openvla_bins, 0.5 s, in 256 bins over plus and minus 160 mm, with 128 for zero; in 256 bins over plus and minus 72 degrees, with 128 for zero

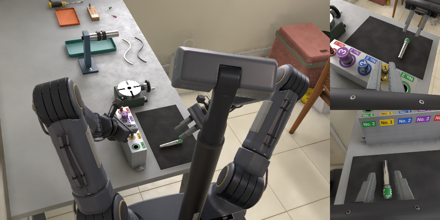R 59 87 1417, -80 58 15, -37 -68 63, 32. L -116 67 1313, 51 9 86, 70 55 -47, 11. Camera 1120, 9 -71 -70

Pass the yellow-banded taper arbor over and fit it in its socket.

128 128 128 128 128 128 75 126 145 145 128 128 128 0
